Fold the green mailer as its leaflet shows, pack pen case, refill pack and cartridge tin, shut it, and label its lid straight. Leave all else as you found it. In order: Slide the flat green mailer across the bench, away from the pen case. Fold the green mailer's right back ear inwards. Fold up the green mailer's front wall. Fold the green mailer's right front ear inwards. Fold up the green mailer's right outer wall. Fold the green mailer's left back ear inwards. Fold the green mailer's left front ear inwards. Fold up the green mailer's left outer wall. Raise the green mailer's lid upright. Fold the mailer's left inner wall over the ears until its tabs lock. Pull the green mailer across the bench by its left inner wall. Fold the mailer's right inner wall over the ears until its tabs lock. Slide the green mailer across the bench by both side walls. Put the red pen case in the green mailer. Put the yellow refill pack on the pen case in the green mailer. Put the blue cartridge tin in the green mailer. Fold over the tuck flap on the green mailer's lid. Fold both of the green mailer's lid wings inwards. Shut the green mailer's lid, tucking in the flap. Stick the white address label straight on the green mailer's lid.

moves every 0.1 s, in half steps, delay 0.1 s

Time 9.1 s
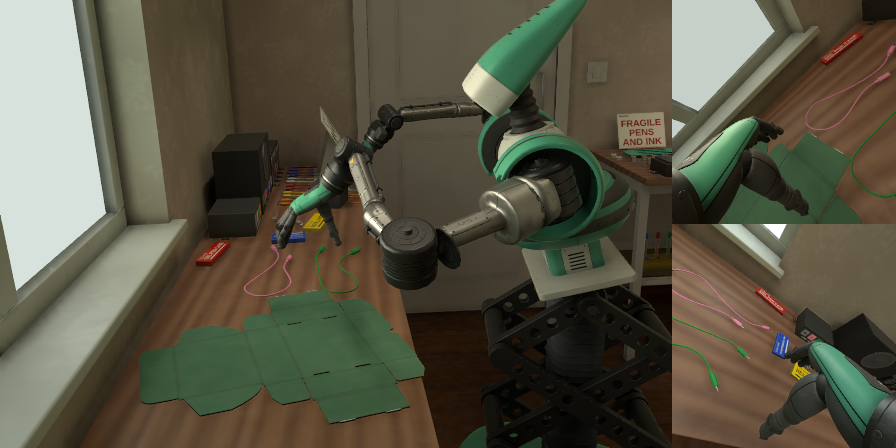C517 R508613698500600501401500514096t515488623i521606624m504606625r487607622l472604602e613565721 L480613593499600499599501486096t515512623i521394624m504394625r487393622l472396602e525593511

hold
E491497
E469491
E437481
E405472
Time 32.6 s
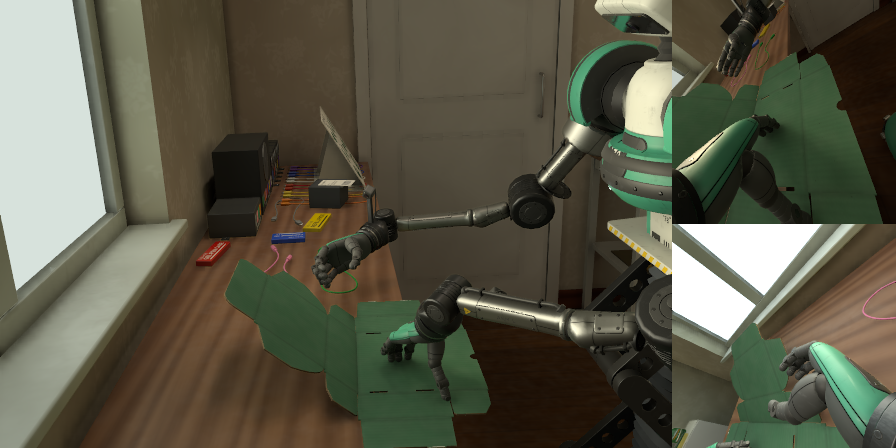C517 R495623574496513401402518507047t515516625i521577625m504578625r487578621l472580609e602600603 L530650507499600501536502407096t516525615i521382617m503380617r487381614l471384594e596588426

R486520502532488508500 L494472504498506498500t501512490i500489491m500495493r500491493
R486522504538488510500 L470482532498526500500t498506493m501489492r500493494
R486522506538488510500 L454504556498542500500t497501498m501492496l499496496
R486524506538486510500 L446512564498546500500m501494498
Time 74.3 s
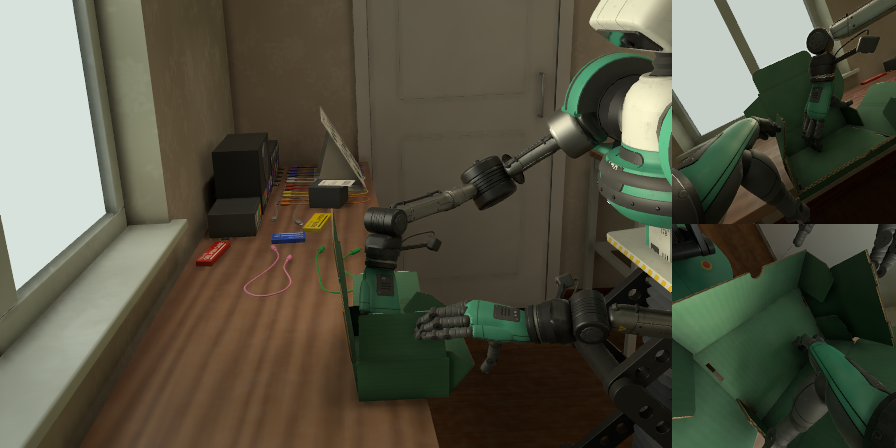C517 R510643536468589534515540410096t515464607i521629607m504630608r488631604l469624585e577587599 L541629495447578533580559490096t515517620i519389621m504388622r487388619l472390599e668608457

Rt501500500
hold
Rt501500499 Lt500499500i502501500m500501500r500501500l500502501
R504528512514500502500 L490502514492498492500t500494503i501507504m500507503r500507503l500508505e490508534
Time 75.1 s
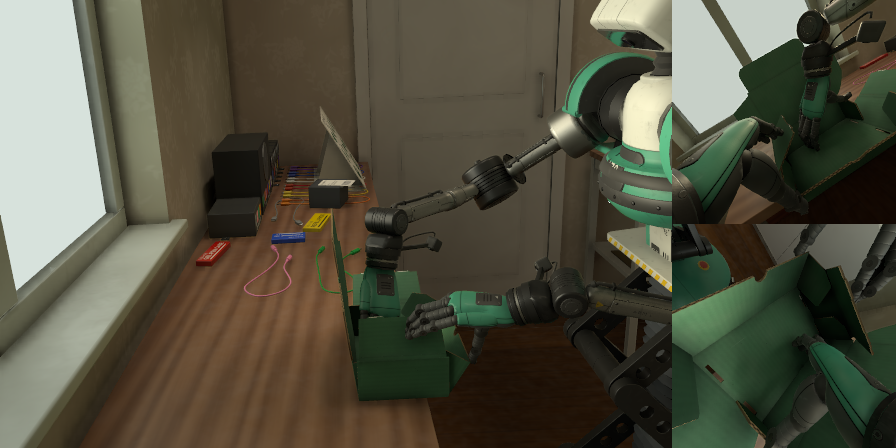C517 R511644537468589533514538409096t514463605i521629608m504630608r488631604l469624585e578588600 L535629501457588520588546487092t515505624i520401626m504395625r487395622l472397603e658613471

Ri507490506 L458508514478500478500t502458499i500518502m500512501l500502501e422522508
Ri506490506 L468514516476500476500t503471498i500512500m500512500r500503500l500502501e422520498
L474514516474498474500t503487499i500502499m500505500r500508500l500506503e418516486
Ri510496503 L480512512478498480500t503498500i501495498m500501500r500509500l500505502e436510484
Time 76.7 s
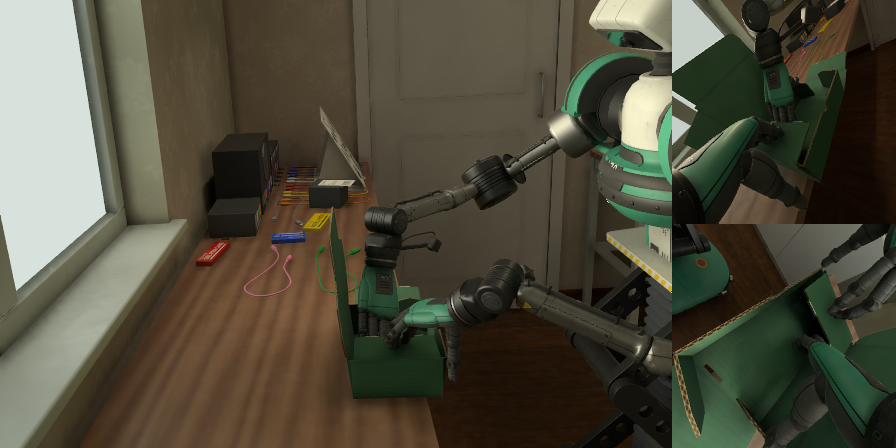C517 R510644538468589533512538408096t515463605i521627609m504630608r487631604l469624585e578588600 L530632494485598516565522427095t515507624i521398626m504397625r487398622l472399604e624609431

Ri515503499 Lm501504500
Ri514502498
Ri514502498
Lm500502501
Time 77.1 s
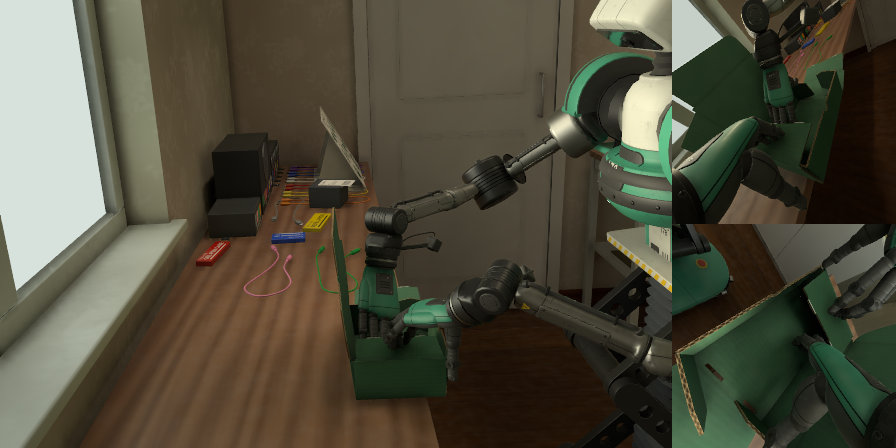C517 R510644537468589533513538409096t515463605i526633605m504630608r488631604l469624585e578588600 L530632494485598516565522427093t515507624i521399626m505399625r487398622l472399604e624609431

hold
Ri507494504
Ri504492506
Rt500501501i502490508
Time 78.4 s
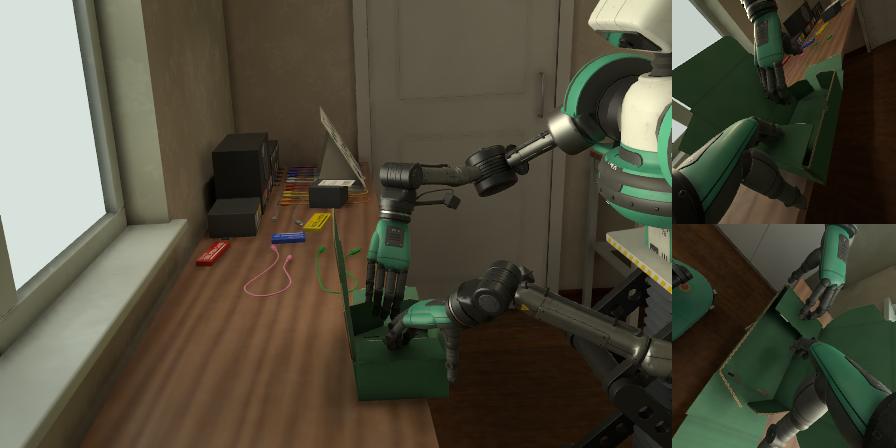C517 R520624544484594530486528405096t515470613i521621614m504622615r488621613l472617593e582584612 L530632494486598516565521427093t515507624i521399626m504399626r487398622l472399604e624609431

R536484508468568490500t500503502i500498502
R534488508470570492500t500503502i500501500 Lm499501500
R524496510476572498500t500513505i500493503m500495501
R512506512480574502500t500500499i500499500m501500500
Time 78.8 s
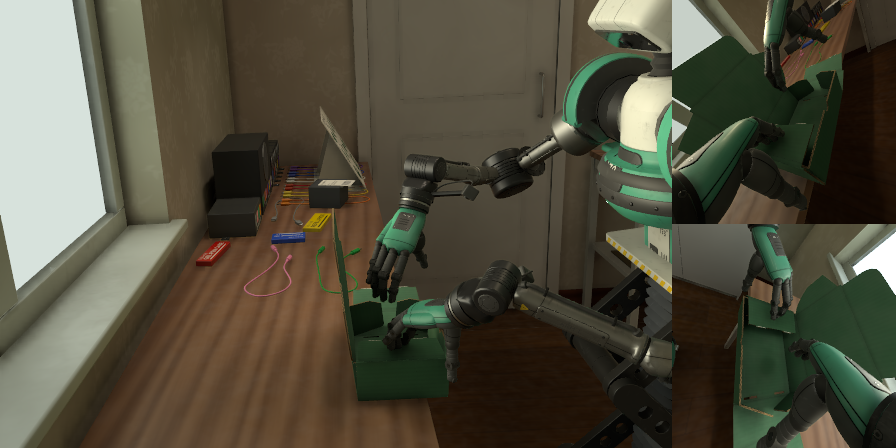C517 R528621545500599511439509421096t515475616i521619616m504619618r488620614l472616594e594588621 L530633494486598516565521427094t515507624i521399626m504399626r487398622l472399604e624609431

R502516512486574508500t500498499m500501500 Lm500501500
R494522512492574512500
R488524512494576514500i500502500
R488528514496576514500i500501500
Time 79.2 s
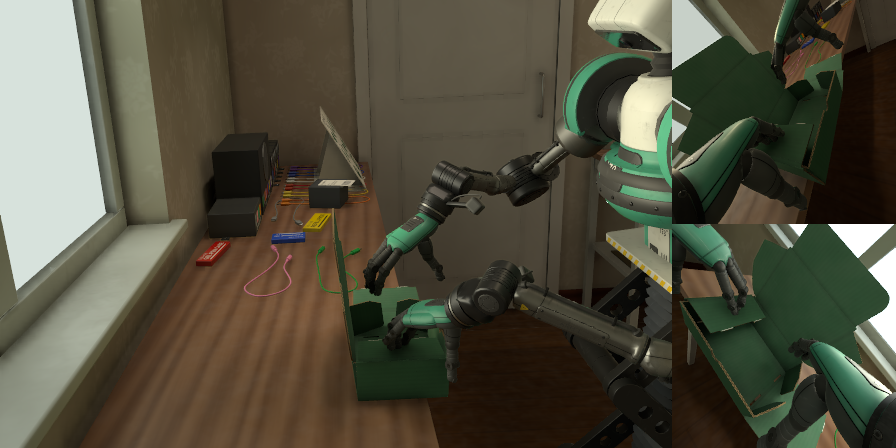C517 R528624548496600502406497465096t515475616i521618616m504619618r488620614l472616594e603593623 L530633494486598516565521427094t515507624i521399626m504398625r487398622l472399604e624609431

R488530514496576512500
R488528512496574512500
R492520508498550510500
R496508502502520504500
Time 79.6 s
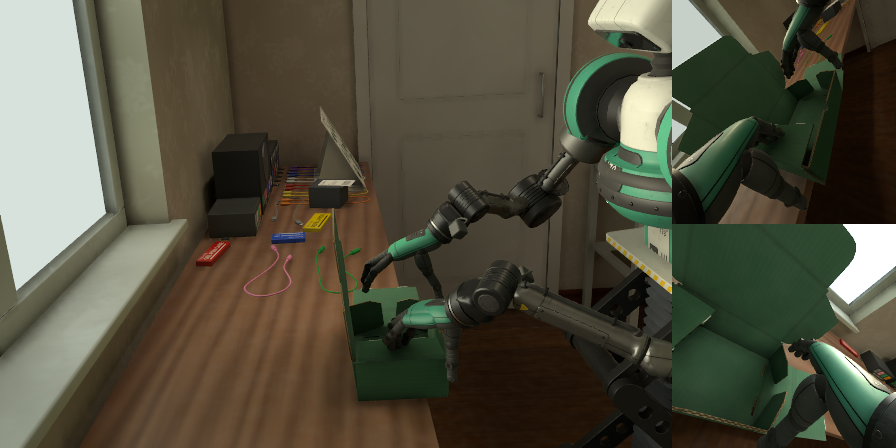C517 R526629550487599502403487518096t515475616i521618616m504619618r488620614l472616594e607603613 L530633494486598516565521427094t515507624i521399626m504398625r487398622l472399604e624609431

Lm500502500
hold
hold
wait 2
R502500498
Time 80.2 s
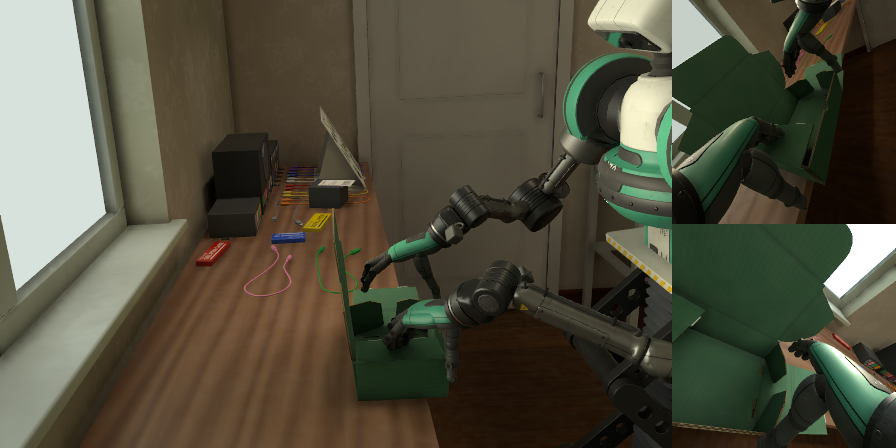C517 R525630551486599503404486522096t515475616i521618616m504619618r488620614l472616594e607604611 L530633494486598516565521427094t515507624i521399626m504398625r487398622l472399604e624609431

hold
R500500498
hold
Lm500502501
R500506500
R502518500500498500500
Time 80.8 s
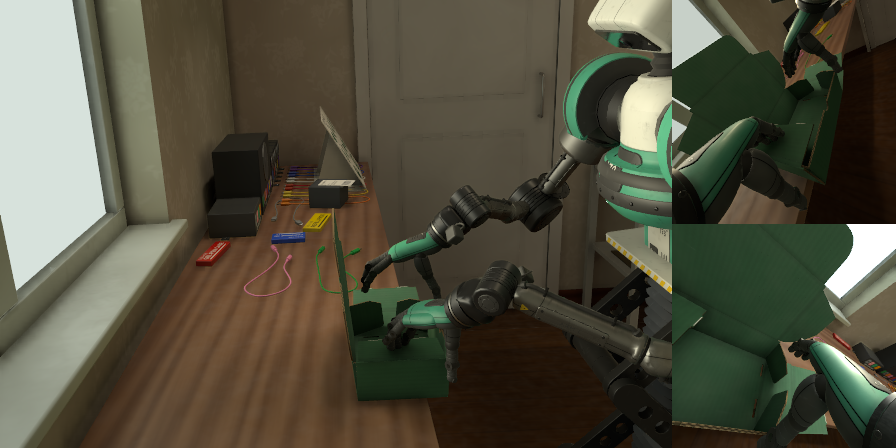C517 R525630550486599503404486522096t515475616i521618616m504619618r488620614l472616594e607604610 L530633494486598516565521427094t515507624i521399626m504398625r487398622l472399604e624609431

R502530500500496500500
R502534500
R500530498500504500500
R498518488500516500500
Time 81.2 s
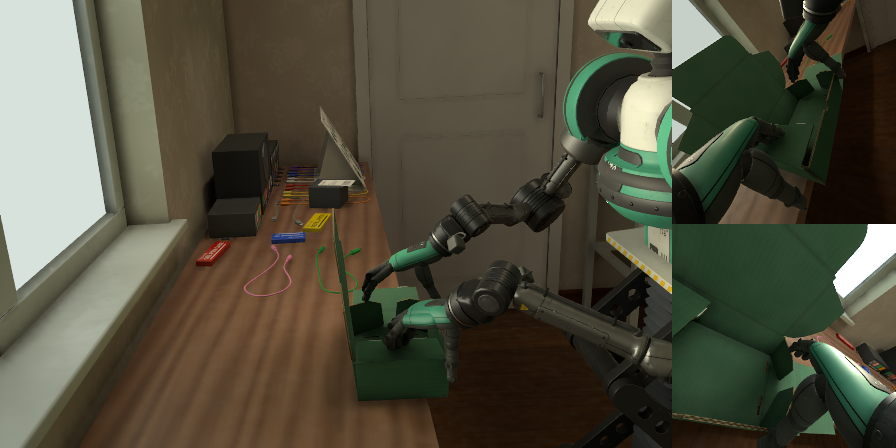C517 R526635550486599503403486520096t515475616i521618616m504619618r488620614l472616594e609605611 L530633494486598516565521427094t515507624i521399626m504399625r487398622l472399604e624609431

R500514478500526498500 Lm501503501
R498514474500530496500i500497502
R498514476500530496500i499496502m501497501
R498516476498530496500i499494503 Lm500503500
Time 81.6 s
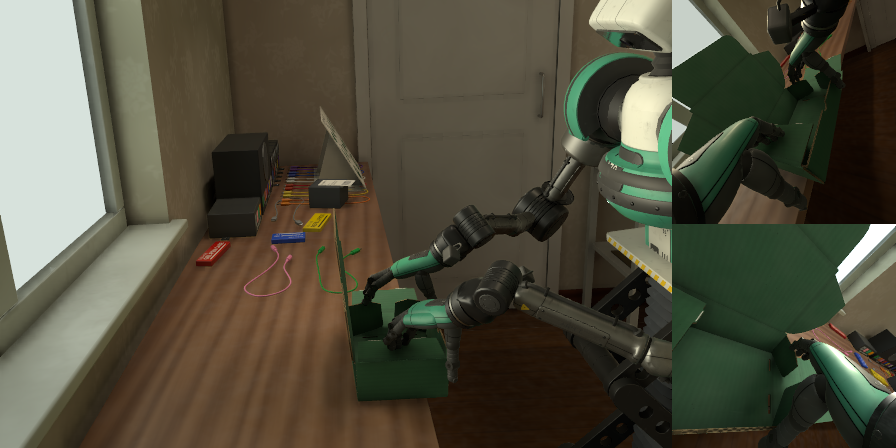C517 R525637547485599505408484535096t514475616i522622614m503622617r488620614l472616594e607608602 L530633494486598516565521427094t515507624i521399626m504398626r487398622l472399604e624609431

R498516476498532494500t503501500m502495501 Lm500503500
R498516476500532494500i499493504e478504442
R498518478500526494500t504502500i499492504m502494502
R498516488498516494500i498491504m502494502
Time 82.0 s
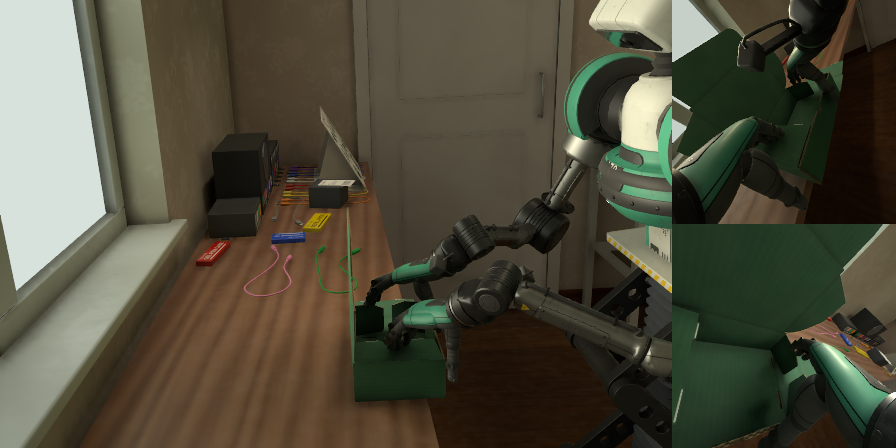C517 R525638542485599508418483555096t514474615i522622614m503622616r488620614l472616594e604610591 L530633494486598516565521427093t515507624i521399626m504399626r487398622l472399604e624609431

R500514498498506492500t504501501i497489505m502494503
Rt505500501m502493503
Ri497488506
Rt503501501i496487506 Lm501502500
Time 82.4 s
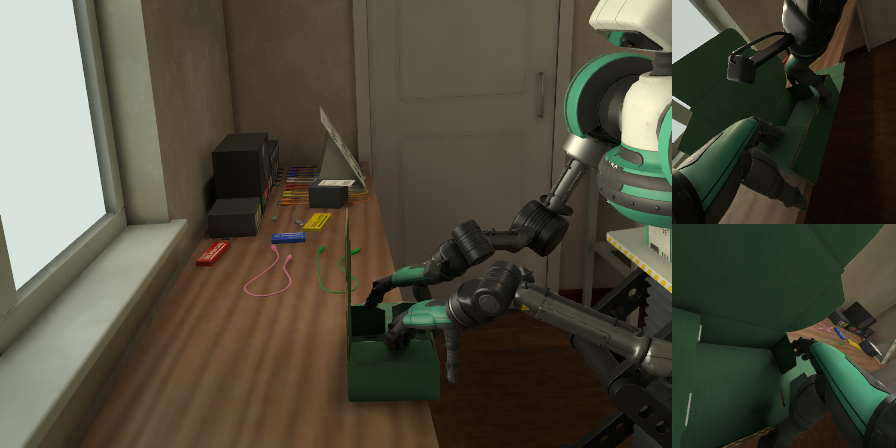C517 R525638540486598510422483560096t515475615i523623614m504620617r488620614l472616594e602610587 L530633494486598516565521427093t515507624i521399626m504399625r487398622l472399604e624609431

Ri496486506
Rt501502501i496486506m501494502
Ri496485506
Ri495485506 L496502500500502500500t500499500i500499500m500503500r500502500l500501500
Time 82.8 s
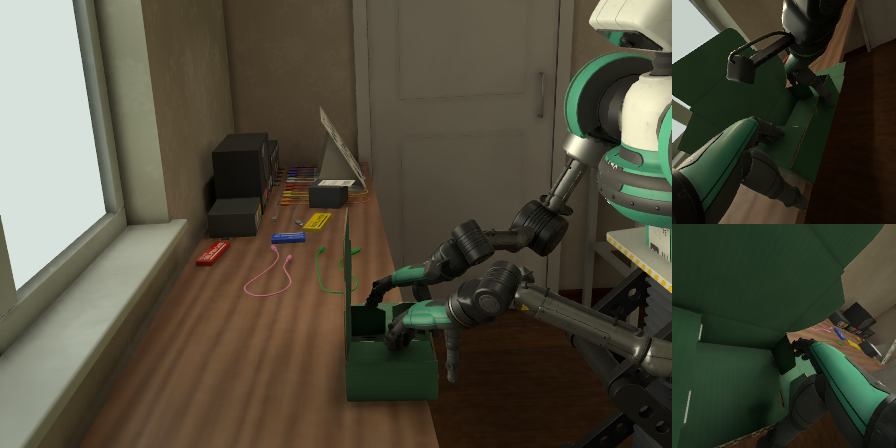C517 R525638540485598510422482559096t516474615i523622615m504619618r488620614l472616594e602610587 L530633494486598516565521427093t515507624i521399626m504399625r487398622l472399604e624609431

Rt502502501i495484506 L474502494500522502500t500496500i500502500m500506500r500505500l500503502
Rt502503501i495483506 L446504486502548508500r500505500l500502501e426480490
Ri496483506 L440504486504558512500t500496500i500504500m500506501r500505500l500497499e418480500
Rt500502501i496484506 L452504494506558516500t500496500i500504500m499505501r500505500l500497499
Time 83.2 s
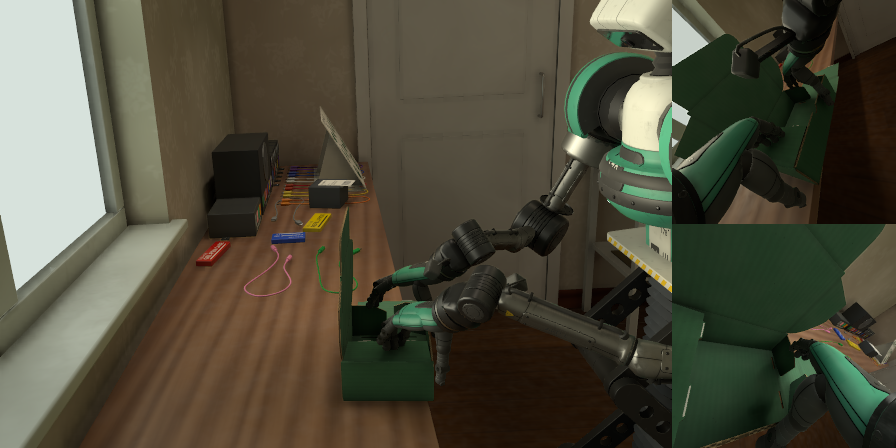C517 R525638540485598510422482560096t517475615i521620615m504617618r488620614l472616594e602610587 L525633492486597519550523417087t515504625i521401626m505403625r488402622l472401605e616607430

Ri497484507m502497501 L464502502506554518500t500496500m499505500r500505500l500502501
Rt499501501m502498501 L468502506508548518500t500497500i500503500m499505500r500505500
Ri497483507 L474508512518544516500t500497500i500503500m500505500r500505500l500502501
Rm502499500 L482514518526542512500t500497500i500503500m500505500r500505500l500502501
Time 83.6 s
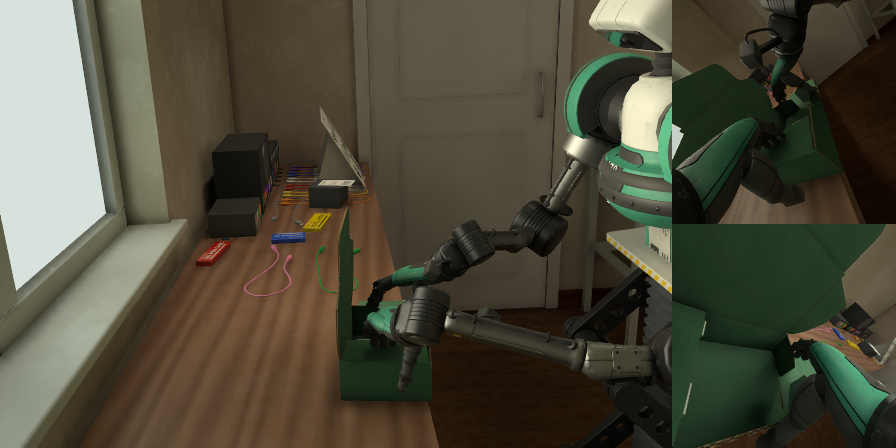C517 R525637540485598510422482560096t516476616i520620616m504617618r488620614l472616594e602610587 L516633492484594530510532406077t515499625i521405626m504409625r488409621l472401605e602603433

L488514516510526506500t500497500i500503500m500505500r500505500l500502501
Rt499501500i498483506m502499500 L494512510484506504500t500497500i500503500m500505500r500505500
Rm502500500 L498512504470498502500t500497500i500503500m500505500r500505500l500504502
Ri498482506 L498512500468496500500t500497500i500503500m500499500r500505500l500504502
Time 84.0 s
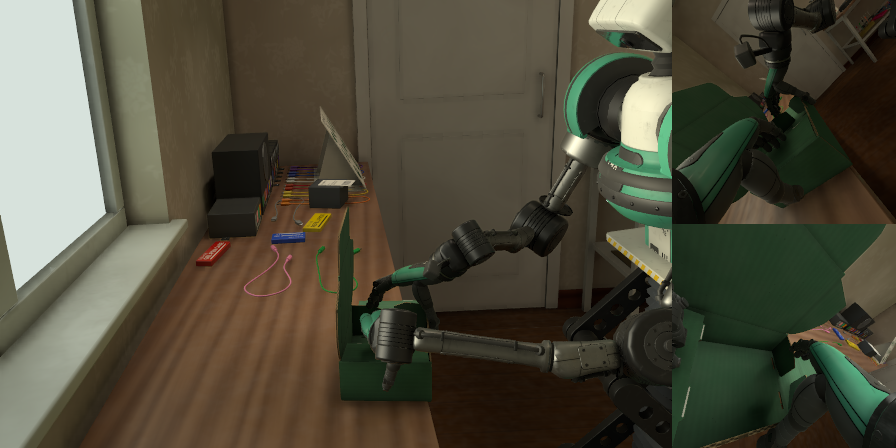C517 R525637540485598510422482560096t516476616i520619616m504617618r488620614l472616594e602610587 L514635496485591539489537408069t515496625i521409626m504415625r488415621l472404606e595602438

L496512498470496502500t500497500i500503500r500505500l500504502
Rm502500500 L496512498470498502500t500497500i500503500r500505500l500505502
R502518502m502501500 L498512496472502502500t500497500i500498500r500505500l500505501
Rt500500501 L498510494476502502500t500496500r500505500l500506501
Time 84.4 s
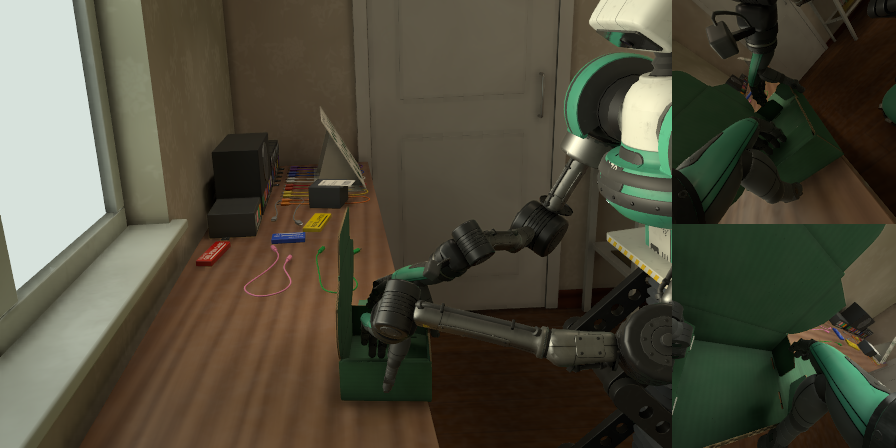C517 R525637540485598510422482560096t515476616i521619616m504617618r488620614l472616594e602610587 L514638495484597517491515402065t515492625i521412626m504414625r488421622l472409609e594600436

Ri498481507 L498508494482502500500r500501500
L498508492488504500500t500496500i500498500r500501500l500504500
L498506492494504500500t500496500l500504500
L496504492t500496500r500501500
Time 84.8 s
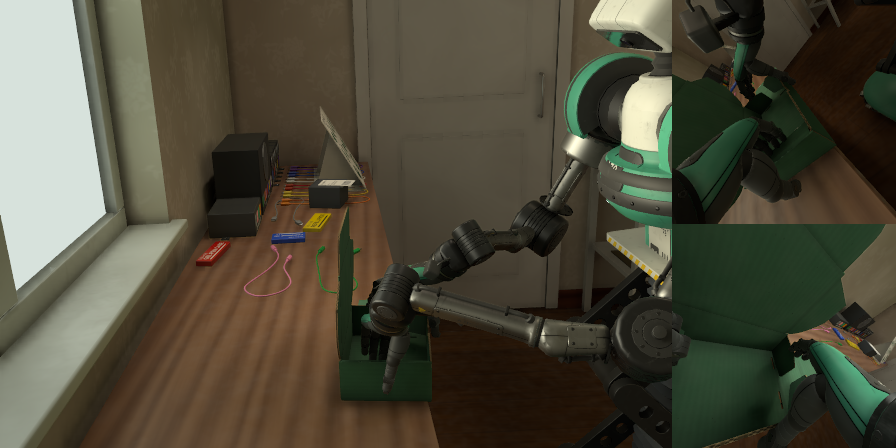C517 R525637540485598510422482560096t514475616i521619616m504618618r488620614l472616594e602610587 L514639493482598504488501401062t515488625i521409626m504413625r487421622l472416610e592598436

Rt501501500m501501499 L496504490498502498500t500496500i500498500r500501500l500503500
Ri498480507 L496504490t500496500r500501500l500503500
L496504492508502498500t500496500m500501500r501501500l500503500
Rt501501500m501501500 L498504492518502498500t500497500i500498500m500501500r501501500l500503500
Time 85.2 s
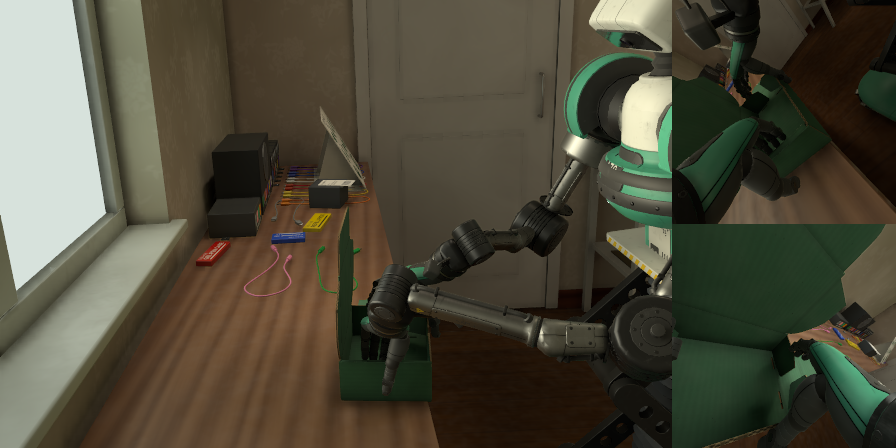C517 R525637540485598510422482560096t515475616i521619616m504619617r488620614l472616594e602610587 L513639491483598502486500401059t515484625i521407626m504412625r487419622l472420610e591598436

L498504494522502498500t500496500m500501500r501501500l500503500
Ri499479507 L496502494522504498500m501500500r500501500l500503500
L496502496516502498500t500497500i500498500r500500499l500504500
Lt500497500l500504500
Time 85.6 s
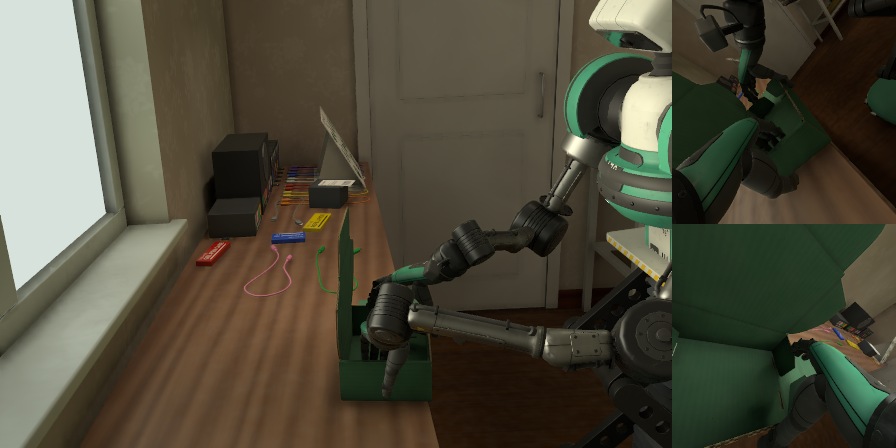C517 R525637540485598510422482560096t515475615i520619616m504620617r488620614l472616594e602610587 L513640491484597517484514402056t515479625i521405626m504411625r487416622l472424610e592599436

Ri499479507m500500501 Lt500497500m500501500r500500499l500504500
Rt501500501m500499501 Lt500497500i500498500m499500500l500499500
Ri499478507 Lt500496500
Lr500501501
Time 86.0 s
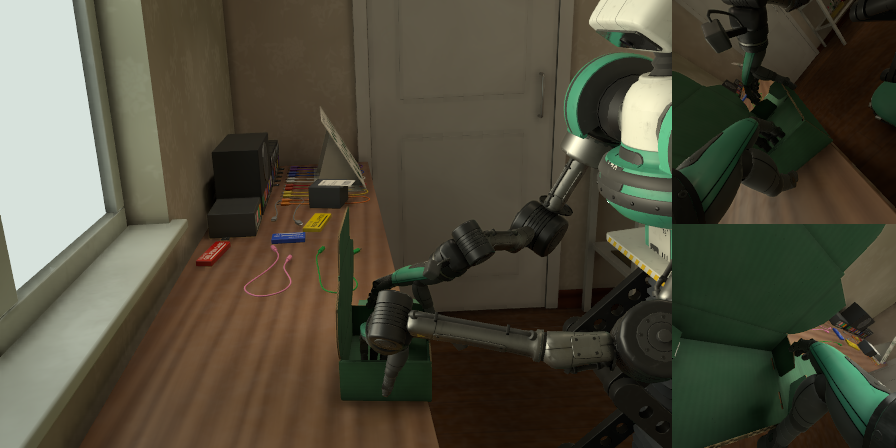C517 R524637540485598510422481560096t515475616i521619616m505620618r488620614l472616594e602610587 L513640491485597520484517403055t515476625i521403626m504410625r487415621l472426610e593599436

Rt501501500m500499500 Lt500496500i500499500m501500500r500501501
Lt500497500r500501500
L498502500504502498500t500496500i500499500r501500500
L498504498512504498500
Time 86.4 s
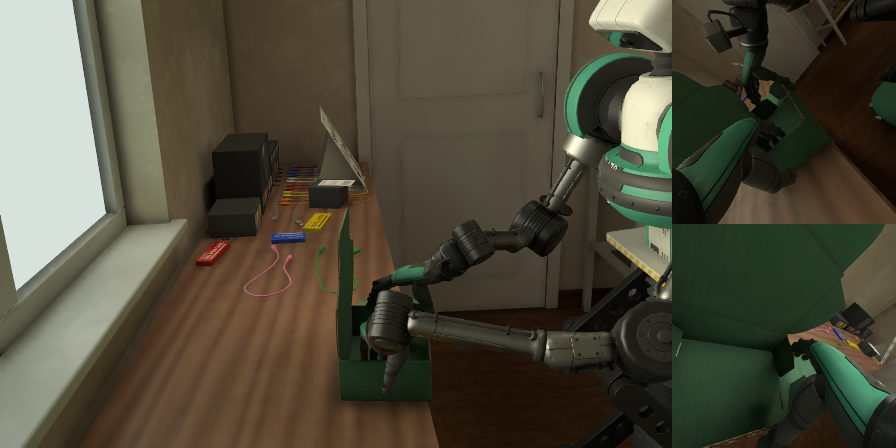C517 R524637540485598510422481560096t515475616i521618616m505619618r488620614l472616594e602610587 L513640490485597520484518403052t516471625i521401626m504408625r487414622l472425610e593599436

L498504496518504496500t499497500i500499500
L498504494522502496500m500501500
L498502496522504496500t500498500m499500500r499500500l501500500
L498504496522504496500t500497500i500499500m499500500r499500500l501500500
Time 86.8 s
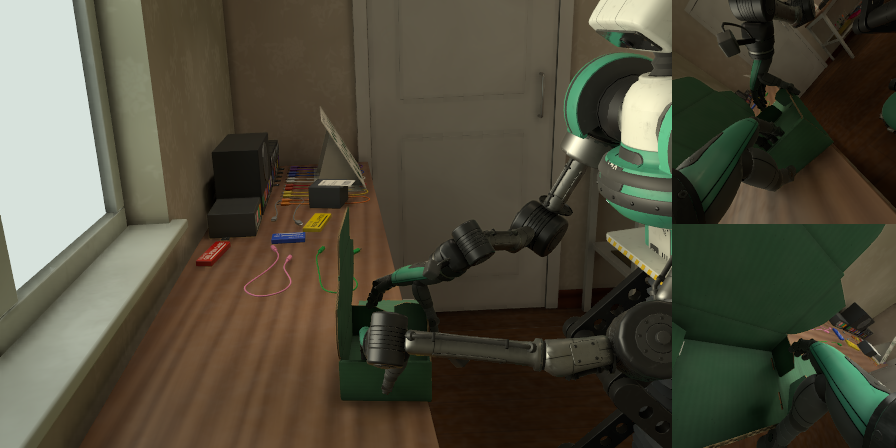C517 R524637540484598510422481560096t515475616i521618616m505619618r488620614l472616594e602610587 L513640490488593534482532407049t515468625i521399626m504408625r488413622l472424610e592599437

Ri499478507 L496504496518502498500t500497500l501499500
Rt500500501 L496502496510502500500t500497500m501500500r501500500
L498500500500500500500t500497500i500499500l500499500
L498502502488496500500t500497500i500498500l500499500
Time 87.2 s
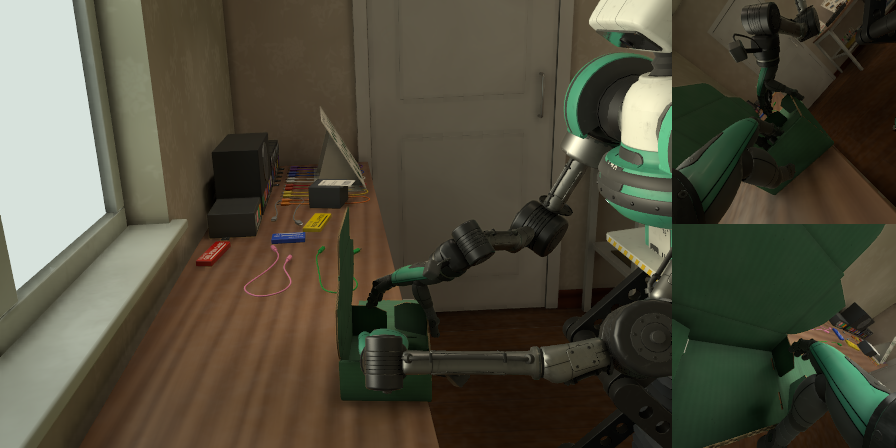C517 R524637540484598510422481560096t515475616i521618616m505619618r488620614l472616594e602610587 L513640490490589544480542411047t515465625i521398626m504407625r487412622l473422610e591599439

L500502504478496502500t500496500
Rt500501500 L500502506476496502500l500499500
L498504506476496502500t500496500l500499500
L498504506474496502500t500496500
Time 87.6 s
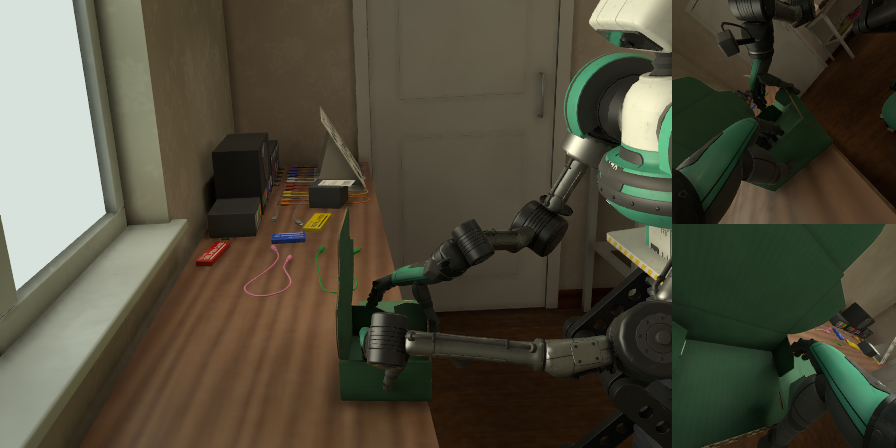C517 R524637540485598510422482560096t514475616i521618616m505619618r488620614l472616594e602610587 L513640490487595530482528406044t515461625i521397625m504406625r488412622l472421610e592599437

Rt501501500 L498502504478496502500t500491497i500506502m500502500r500496500l500486498
Ll500486498
Rt501501500 Lm500503500r500498500
L498502502500500500500t501496498i500503500
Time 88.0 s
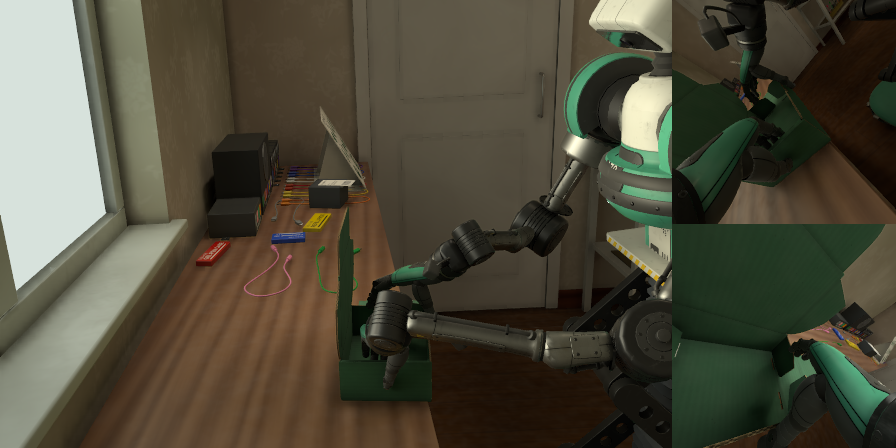C517 R524637540484598510422481560096t515476616i521618616m505619618r488620614l472616594e602610587 L513641490485597518484516403037t515456624i521401626m504406625r488409622l472408608e592599436

Lm500504500
Rt501500500 L498502502504500500500t501495498
L498500498512502498500t501493498r500501500
L498500496522504496500t501492497i500502500
